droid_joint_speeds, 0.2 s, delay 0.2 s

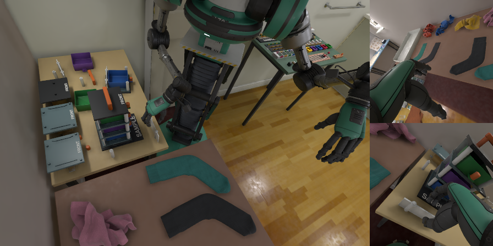R joints -7 12 -39 109 -35 -92 83, 343 -126 877, 4 -4 -100, 70 -72 5, 35, tips 15 21 124, 24 72 125, 6 72 125, -10 40 66, -22 39 60. L joints -3 44 35 124 54 -96 2, 380 430 1168, 0 0 -100, -100 0 0, 96, tips 15 12 123, 21 -106 124, 4 -106 126, -13 -107 122, -28 -104 102. Torso joints 425. Base. Camera 825 50 1599, -60 -5 -80, -32 93 18

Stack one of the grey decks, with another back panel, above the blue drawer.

[0.01, -0.05, 0.02, -0.18, 0.01, 0.09, 0.07, 0.75, 0.000, 0.010, 0.000, 0.000, -0.007, 0.000, 0.000, -0.013, 0.000, 0.000, 0.000, 0.000, 0.000, 0.000, 0.000, 0.00, 0.00, 0.00, -0.01, 0.00, 0.00, 0.00, 0.00, 0.000, 0.000, 0.000, 0.000, 0.000, 0.000, 0.000, 0.000, 0.000, 0.000, 0.000, 0.000, 0.000, 0.000, 0.000, 0.000, 0.000, 0.000, 0.00]
